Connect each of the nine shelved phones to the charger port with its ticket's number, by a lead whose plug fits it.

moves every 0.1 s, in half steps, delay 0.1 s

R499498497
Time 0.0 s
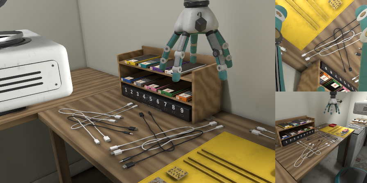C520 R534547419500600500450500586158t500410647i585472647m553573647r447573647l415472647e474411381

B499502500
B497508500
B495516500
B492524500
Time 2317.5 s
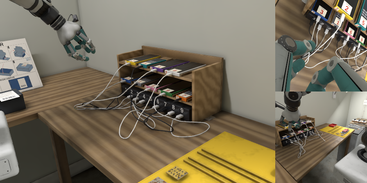C520 R445552526558578524530508405046t500471647i480507593m515520647r477532647l463488646e381472417

Rt500472506i534489549m518525506r486519505l477493505
Rt500456503i573476556m530542503r476532502l462488502
Rt500451497i595469536m532544497r475534498l460487498
Rt500466494i578475509m523532493r482524495l471491495
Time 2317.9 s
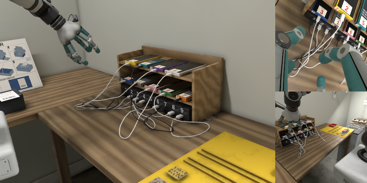C520 R445552526557578524530508405112t500437652i523493647m536549653r460555651l436479651e381472418

Rt500481495i546485494m512516494l485495496
hold
hold
hold
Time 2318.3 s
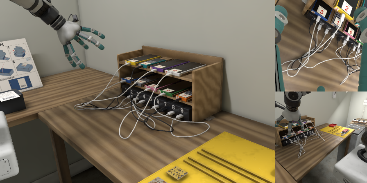C520 R445552526557578524530508405158t500410646i584473647m552572647r447572647l415472647e381472418

Ri501500500
hold
hold
hold
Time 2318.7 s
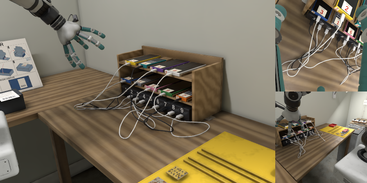C520 R445552526557578524530508405158t500409646i586472646m553572646r447572646l415472646e381472418

hold
hold
hold
hold
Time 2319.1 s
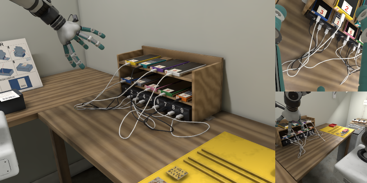C520 R445552526557578524530508405158t500409646i586472646m553572646r447572646l415472646e381472418

hold
hold
hold
hold
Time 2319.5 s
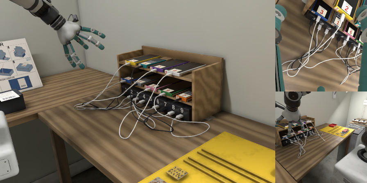C520 R445552526557578524530508405158t500409646i586472646m553572646r447572646l415472646e381472418

done
